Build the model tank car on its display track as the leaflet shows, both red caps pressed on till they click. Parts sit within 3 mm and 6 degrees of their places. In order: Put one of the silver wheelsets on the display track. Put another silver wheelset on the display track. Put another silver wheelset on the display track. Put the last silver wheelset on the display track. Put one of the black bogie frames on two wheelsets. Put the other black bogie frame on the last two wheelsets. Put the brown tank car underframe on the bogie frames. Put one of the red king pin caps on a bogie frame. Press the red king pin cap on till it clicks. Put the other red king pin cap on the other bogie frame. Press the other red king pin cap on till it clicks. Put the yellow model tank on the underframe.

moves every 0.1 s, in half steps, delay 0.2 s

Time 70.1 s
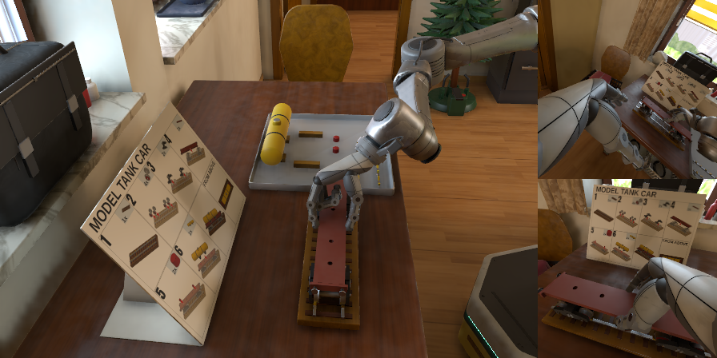C535 R523655422490587452402500520031t513517634i516581635m507549567r489547560e592614523 L607605370454557568577488563104t509510633i525388635m506387635r489387631e738576331

R501506503t499524495
R501506503t499524495
R501506503t499524495
R501504503t499524495
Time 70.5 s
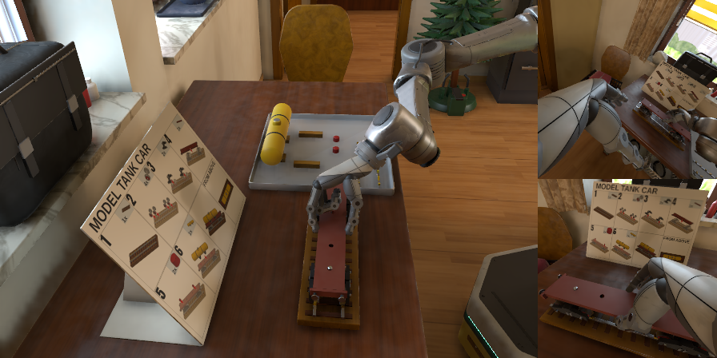C535 R523657422490587452402500520031t513517634i516581635m507549567r489547560e592615523 L607605370454557568577488563104t509510633i525388635m506387635r489387631e738576331

Rt499524495
Rt498524495
Rt498524495
Rt498524495
R503498503t499512498i502488498
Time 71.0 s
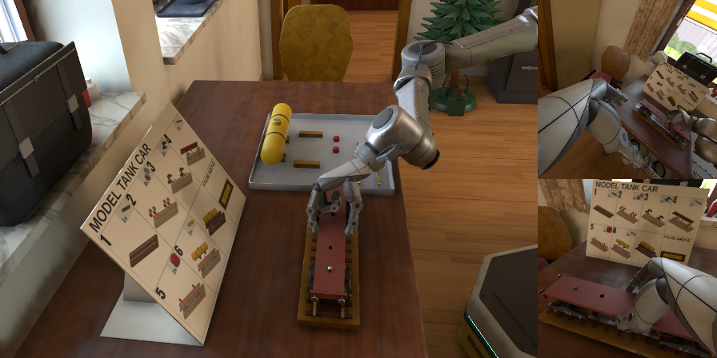C535 R523658422490587452402500520032t513517634i516581635m507549567r489547560e592616523 L607605370454557568577488563104t509510633i525388635m506387635r489387631e738576331

Rt500501500i500499500
Rt500499500i500501500
R501498503
Rt500499500i500501500
hold
R501492503t500496500i500505500m500500501
R501484503t499495500i500505500m500499506r500498505
R503472505t500504500i500495500m500498513r500497511
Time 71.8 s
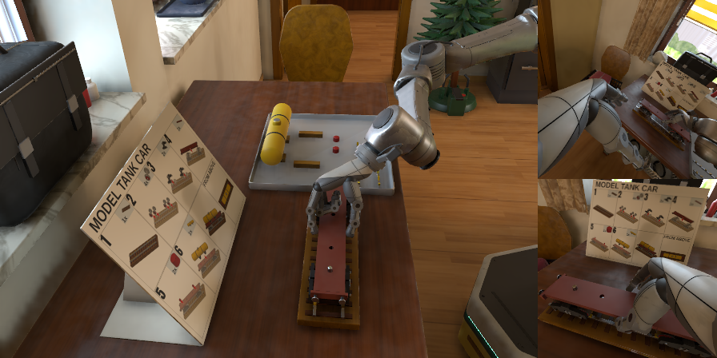C535 R523658422490587452402500520037t513514634i516585636m507549568r489547560e592616523 L607605370454557568577488563104t509510633i525388635m506387635r489387631e738576331

R503464509t501510500i500489500
R505468525497498501500t502512500i500488500m500500506e494480527
R509484547t501510500i500494500
R513496573496500501500t501508500i500494500
